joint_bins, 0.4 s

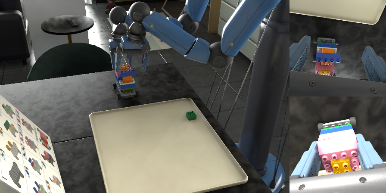R joints 0 13 96 7 -109 -88, 509 -189 860, 0 11 -99, -100 0 0, 63. L joints -26 19 103 0 -112 -63, 511 2 946, 16 -8 -98, 99 1 16, 94. Torso joints 693. Base. Camera 747 1131 1542, -21 -82 -53, -97 26 -1

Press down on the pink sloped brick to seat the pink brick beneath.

128 129 119 127 131 128 143 128 129 126 128 129 128 255 128 128 128 128
